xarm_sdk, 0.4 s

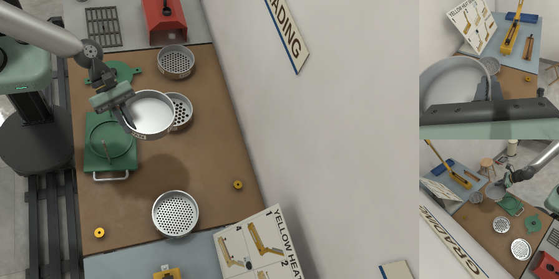R 520 478 290, 74 34 -58, 43 -90 2, 7. Base. Camera 1002 479 1149, -42 22 -88, 23 96 13
arm.set_servo_cartesian([520.1, 478.3, 289.6, 177.9, -54.3, 27.0])
arm.set_gripper_position(58)
base.move(0.0, 0.0, 0.0)

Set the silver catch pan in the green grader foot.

arm.set_servo_cartesian([472.3, 394.6, 287.8, 177.4, -54.1, 27.0])
arm.set_gripper_position(0)
